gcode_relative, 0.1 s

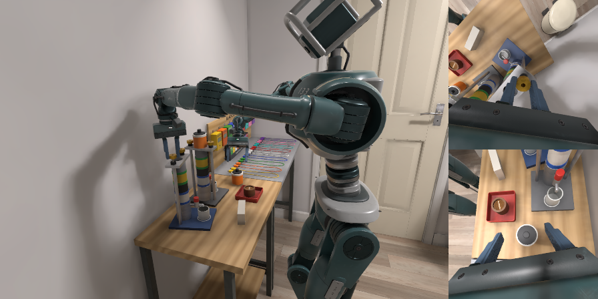R 389 -390 139, 2 54 -84, 100 -2 0, 85. L 568 16 308, 0 0 -100, 88 48 0, 27. Base. Camera 209 846 608, 18 -93 -31, -98 -18 -5

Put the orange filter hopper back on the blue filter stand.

T1 G91 G1 X-0.7 Y1.0 Z-6.8 A0.1 B-0.1 C0.5 S85.4
T2 G91 G1 X0.0 Y0.0 Z0.0 A0.0 B0.0 C0.0 S18.0
